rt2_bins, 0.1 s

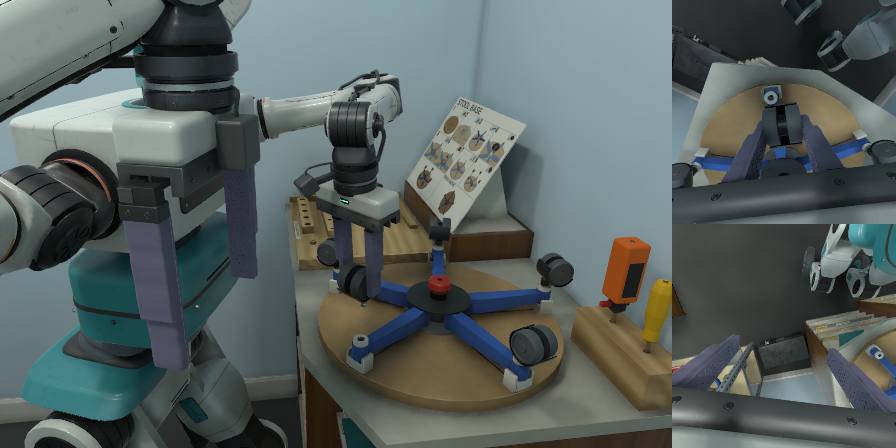R 300 -330 1122, 0 0 -100, 0 100 0, 128. L 367 35 950, 5 10 -99, -85 53 1, 47. Base. Camera 481 -667 1350, -20 90 -39, 98 22 0

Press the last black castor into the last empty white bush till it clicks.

0 128 128 128 128 128 128 0 128 121 118 128 128 125 181 128 128 128
